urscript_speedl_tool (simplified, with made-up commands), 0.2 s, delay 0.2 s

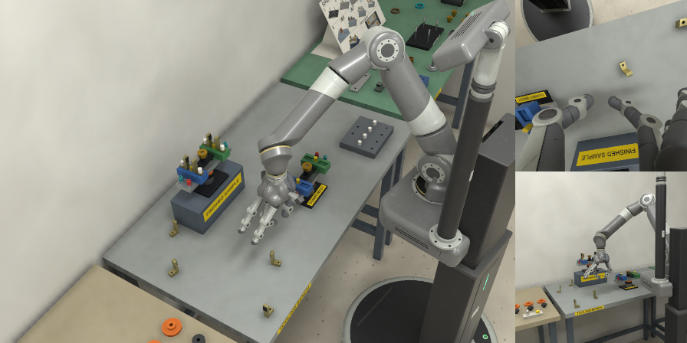R -16 1350 1203, 1 100 0, -75 1 -66, 25, tips 0 -25 176, 30 125 157, 0 23 178, -30 125 157. Base. Camera 1494, -4 69 72, 100 6 0

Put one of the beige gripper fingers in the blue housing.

speedl(in_tool([0.029, 0.124, 0.086, 0.00, -0.01, -0.79]), a=5)
rq_move(213)
set_thumb([0.000, 0.000, 0.000])
set_index([0.000, 0.000, 0.000])
set_middle([0.000, 0.000, 0.000])
set_ring([0.000, 0.000, 0.000])
set_base([0.000, 0.000, 0.00])
